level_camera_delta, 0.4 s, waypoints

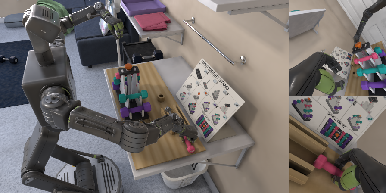R 218 921 701, 0 100 0, 97 0 25, 17, tips 15 31 124, 24 63 125, 7 63 125, -10 42 57, -22 42 51. L -170 594 1248, 33 88 -34, -61 47 63, 26, tips 14 -26 124, 23 -67 125, 6 -68 125, -10 -41 65, -22 -39 59. Base. Camera 953, 0 66 75, 100 1 0

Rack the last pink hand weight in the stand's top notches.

R500479500500500500485t505539480i497480492m498480490r500500500l500500500 L501500500500500500499t500500500m500500500r500500500l501500500 B500500500
